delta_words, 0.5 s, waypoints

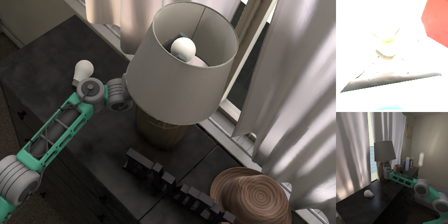R 163 847 645, 50 -86 3, 8 8 99, 57. Camera 1271, 14 87 48, 99 -16 0

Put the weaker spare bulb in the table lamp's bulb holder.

R near 2 cw 1 close 6
